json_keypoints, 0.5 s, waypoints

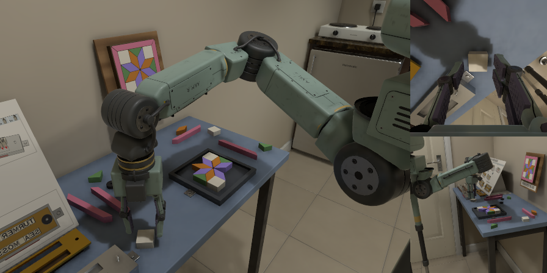R 479 341 52, 0 -1 -100, -51 -86 0, 47. Base. Camera 71 487 486, 71 -51 -48, -58 -82 2
{"arm": {"points": [478.2, 342.0, 172.5, 495.6, 370.4, 52.4, 461.6, 312.3, 52.6]}, "base": [0.0, 0.0, 0.000]}

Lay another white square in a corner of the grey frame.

{"arm": {"points": [478.4, 341.7, 150.1, 495.9, 371.0, 30.2, 461.9, 312.8, 30.0]}, "base": [0.1, -0.1, 0.000]}
